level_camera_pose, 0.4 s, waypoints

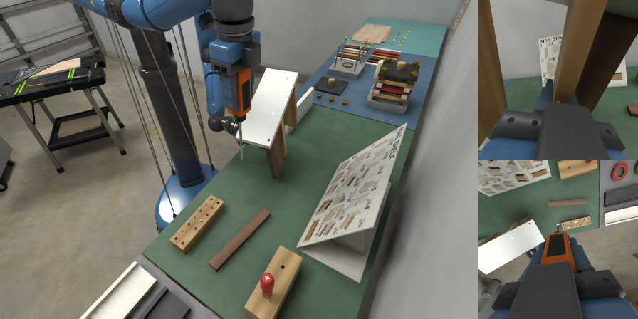R -20 277 472, -2 100 1, -61 0 -79, 46. L 77 578 705, 90 1 -43, -40 37 -84, 22. Base. Camera 1557, -5 70 71, 100 7 0
R495569368498600501439500421046 L519645426590501457460537416022 B500500500

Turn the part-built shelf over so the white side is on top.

R510569389500600500452500412037 L519653427590501457457502410000
